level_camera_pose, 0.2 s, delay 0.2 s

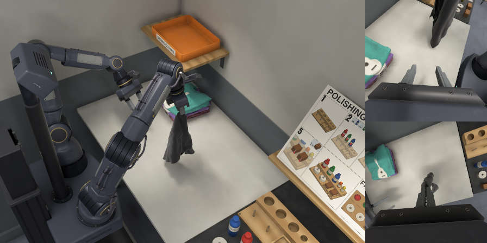R 27 1047 1078, 20 97 13, 36 5 -93, 2. L -152 1220 1263, 49 76 -43, -58 -8 -81, 50. Base. Camera 1404, 2 72 70, 100 -3 0
R507762520520597513536505407002 L462805566549576457442492419050 B500500500

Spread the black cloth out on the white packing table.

R508761520521597513507512401005 L462805563557572461448494415053
